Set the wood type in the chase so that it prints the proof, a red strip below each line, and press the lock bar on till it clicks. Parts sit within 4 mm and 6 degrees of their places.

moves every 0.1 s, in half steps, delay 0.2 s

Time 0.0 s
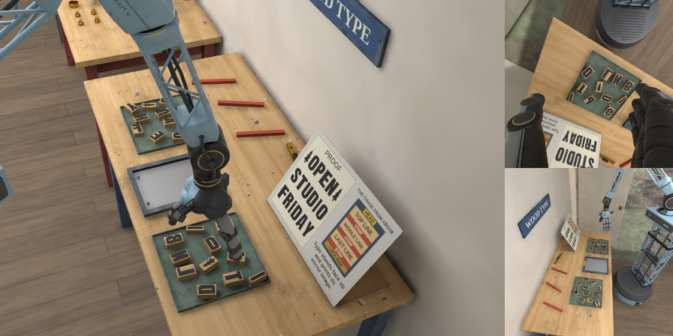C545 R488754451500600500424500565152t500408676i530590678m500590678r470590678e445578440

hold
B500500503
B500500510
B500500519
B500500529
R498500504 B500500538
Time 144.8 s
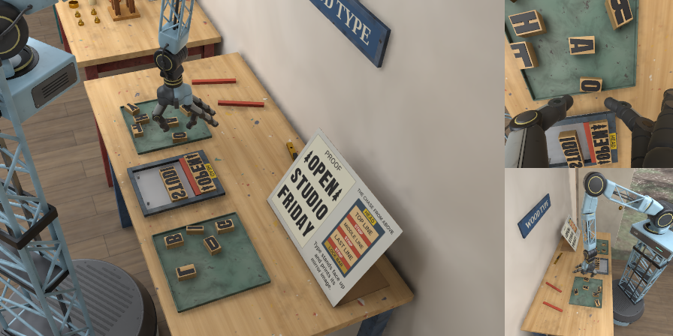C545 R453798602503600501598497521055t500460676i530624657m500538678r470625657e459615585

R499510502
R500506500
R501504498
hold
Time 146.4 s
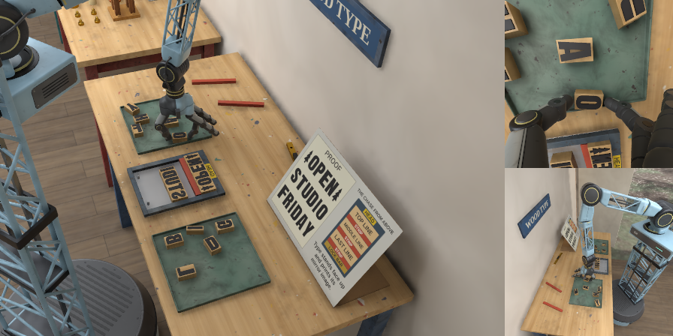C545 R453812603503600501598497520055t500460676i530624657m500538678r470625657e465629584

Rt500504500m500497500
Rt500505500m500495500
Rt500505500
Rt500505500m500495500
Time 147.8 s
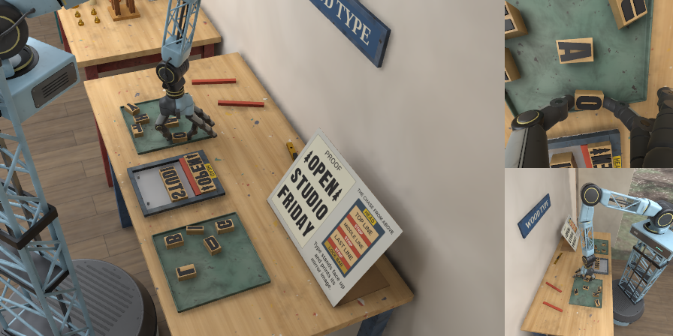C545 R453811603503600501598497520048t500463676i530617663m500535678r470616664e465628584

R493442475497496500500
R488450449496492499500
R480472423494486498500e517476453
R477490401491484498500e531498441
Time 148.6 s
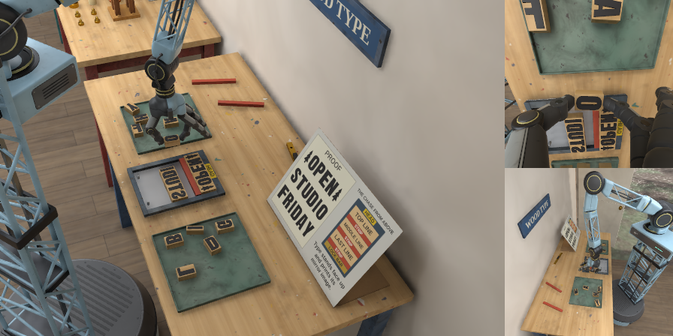C545 R448798578506600495594496534048t500463676i530616664m500535678r470616664e470617568

R490514463496494499500e514520488
R494520485e510526497
R500518497e505518504
R501512498e502514504
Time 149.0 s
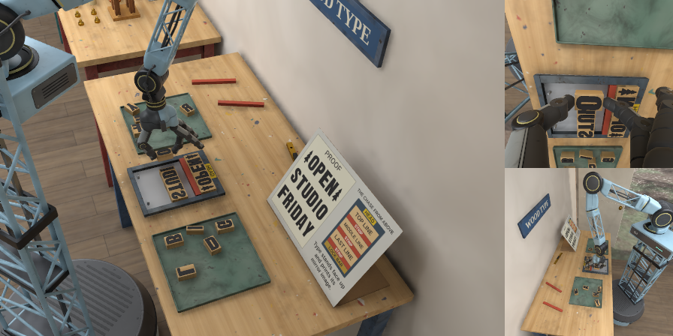C545 R445801566508599492591496541048t500463676i530616664m500535678r470616664e474622563

R500506500e500510503
R500504500e500504503
R500502500
R500502500
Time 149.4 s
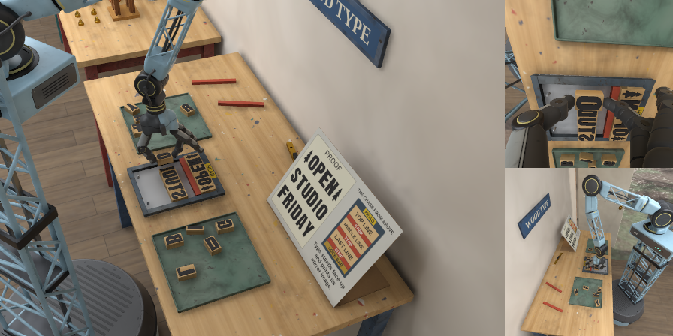C545 R445802566508599491591497541048t500463676i530616664m500535678r470616664e474624564

hold
hold
hold
R500508500
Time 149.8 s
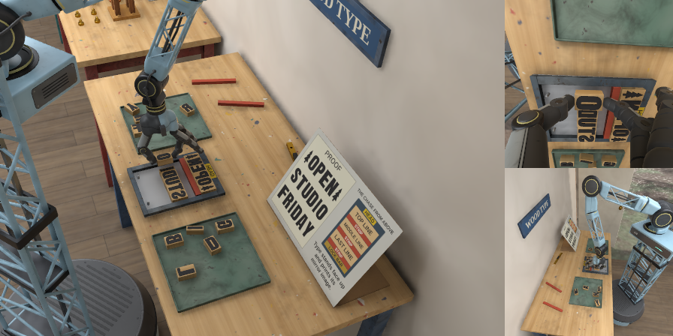C545 R445803566508599491591497541048t500463676i530616664m500535678r470616664e474624564

R500514500498500499500
R500516500
R498512499
R500506497
R501504496
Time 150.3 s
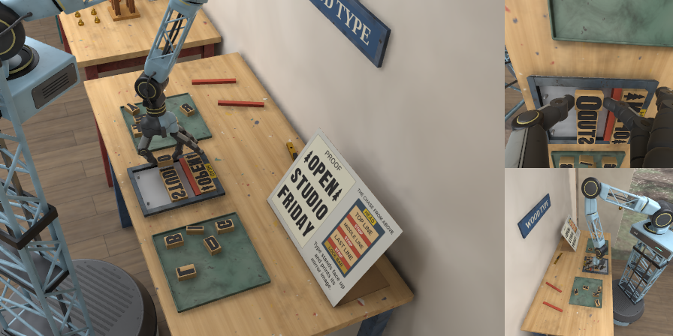C545 R445806566508599490591497540048t500463676i530616664m500535678r470616664e474627565

hold
R501504498
R500504500
R500506500
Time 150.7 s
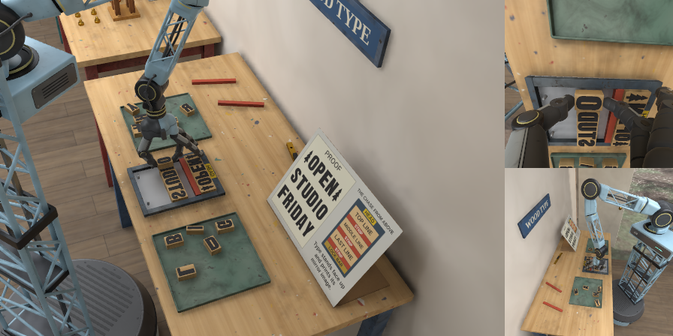C545 R445807565508599491591496541048t500463676i530616664m500535678r470616664e475628565

R500508500503500502500
R501510498508500503500
R501512496509500504500
R501512496509500504500
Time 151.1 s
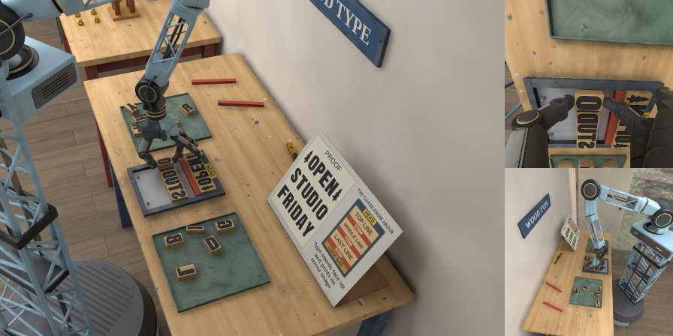C545 R445808565507599492591497540048t500463676i530616664m500535678r470616664e477630561

R501508498509500504500
R500504500508500503500
R500502500
R500502500503500500500
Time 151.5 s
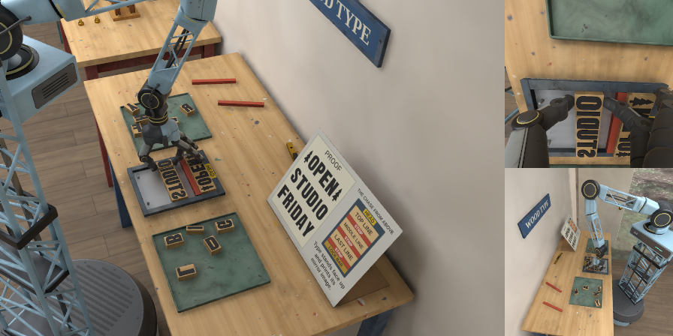C545 R445810565504600498591497540048t500463676i530616664m500535678r470616664e481633552

hold
hold
hold
hold
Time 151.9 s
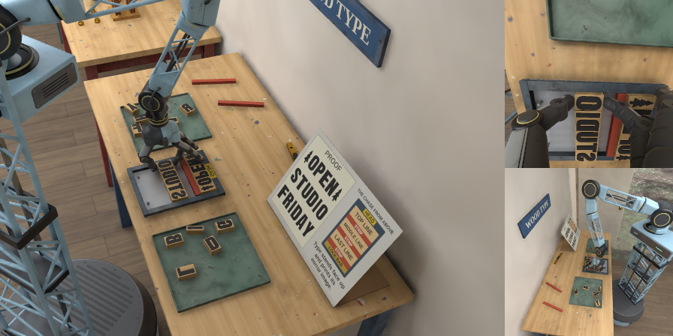C545 R445811565504600500591496541048t500463676i530616664m500535678r470616664e481634550

Rm500498500
R500502500t500501500m500499500
R500500500t500499500m500501500
R500496500
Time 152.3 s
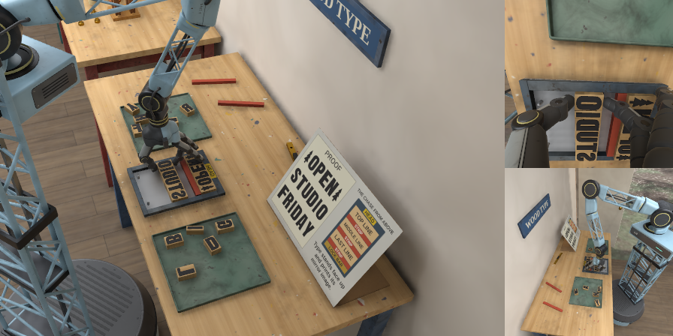C545 R445811565504600500591496540048t500463676i530616664m500535678r470616664e482634550

R500478500t500498500m500501500
R500462503500502500500m500501500
R510454517500512500500t500497500i500501500m500502500r500501500
R524456538499522502500i500504497r500505496e476444522
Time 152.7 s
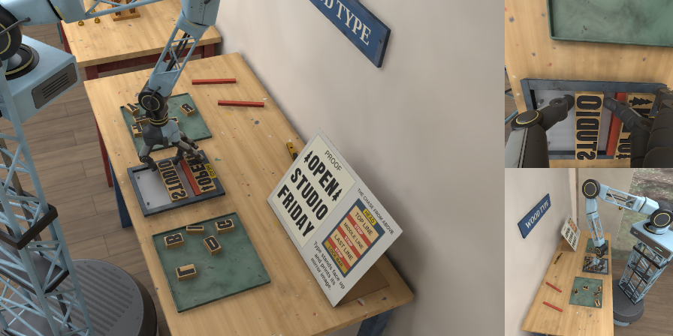C545 R445808565504600500591496540050t500462676i530616664m500536678r470616664e480629550

R544472562499538502500i500506495m500502500r500506495e471452546
R554490582500550500500i500506495
R556498589500552500500i500505496
R554498585500550500500r500505496
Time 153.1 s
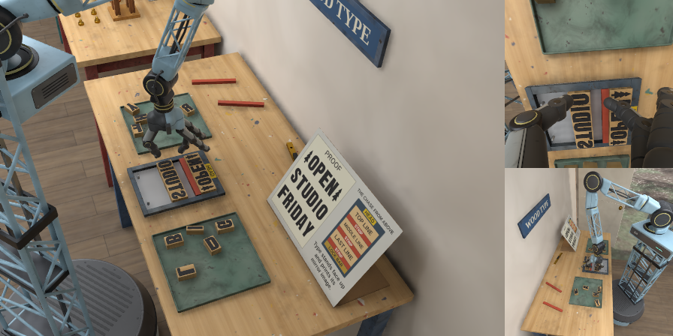C545 R453800577504600499599497514055t500460676i530622660m500538678r470619662e475620559

R542496564500538500500i500501499r500505496
R526498542500524500500
R519500529500518500500e473496543
R518500523500516500500i500502498r500502498e472498541
